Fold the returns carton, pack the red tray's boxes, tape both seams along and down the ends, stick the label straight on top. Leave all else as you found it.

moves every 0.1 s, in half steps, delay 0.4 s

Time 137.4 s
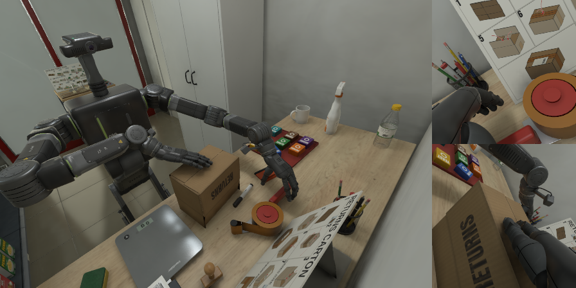C534 R454627391519597483598482508030t556603575i527644597m504653602r483644597l460623585e361582345 L538647379492599486434505575096t515513623i521394624m504394625r487393622l472396602e485610470

Ri502474520m498489510
hold
Rm498493507
Rm498493507
hold
hold
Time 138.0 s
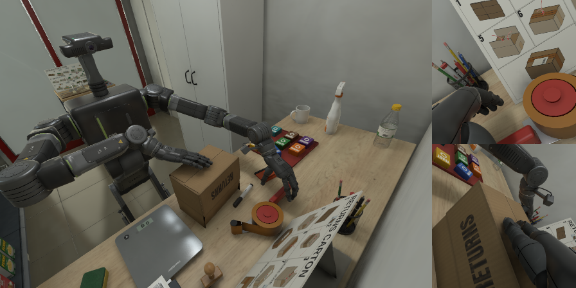C534 R454627391519597483598482508030t556603575i527644597m504653602r483644597l460623585e361582345 L538647379491599486434505575096t515513623i521394624m504394625r487393622l472396602e485610470

Ri501475520
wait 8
Ri501474520m499493507
L500502498t500489502i500509502m500505500r500505500l500503502
L500506500t500483502i500515502m500511500r500511500l500508504
L498512498t500483501i500515501m500512500r500511500l500509505
L498514498t500488500i500510500m500512500r500511500l500508504
L498516498t500489500i500509500m500512500r500512500l501508503
Ri501475519 L498516500t500493500i500510500m500512500r500512500l501511502
L498514498t500493500i500510500m500512500r500512500l500510501
L498514498t500496500i500503500m500505500r500505500l500505500
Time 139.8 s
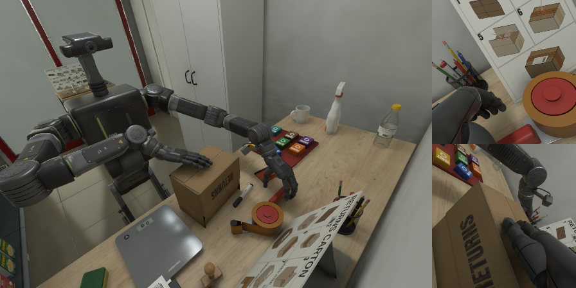C534 R454627391519597483598482508030t556603575i527643597m504653602r483644597l460623585e361582345 L538649379491599486434505575071t515494624i521411626m504407625r487406622l472405607e484611470

L500514498t500497500i500504500m500505500r500505500l500505500
L500514498t500497500m500503500r500504500l500504500
L498520498i500504500m500502500l500504500
L498536498t501488498i500508498m500504499
Ri501475520m498494508 L498546500t500499500i500501500m500501500
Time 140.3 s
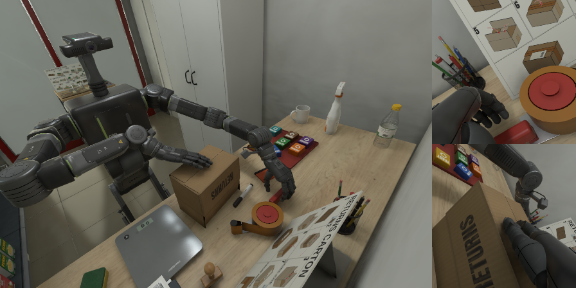C534 R454627391519597483598482508030t556603575i527643597m504653602r483644597l460623585e361582345 L538653379491599486434505575050t515485624i521421626m504420626r488420622l472417609e484613470

L500538498i500498500
L498520498
hold
Rm498494507
hold
